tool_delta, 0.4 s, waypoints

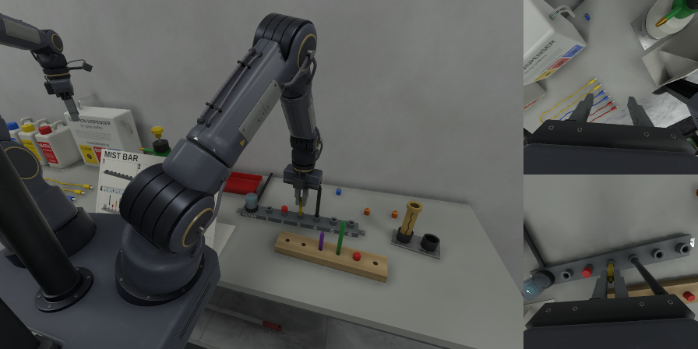R 115 524 683, 0 100 1, 90 0 -43, 11. L -653 276 877, 0 100 0, 54 -1 -84, 63. Base. Camera 613, -1 52 85, 100 3 0

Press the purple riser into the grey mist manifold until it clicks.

R500500500500500500521 L500500500 B500500500
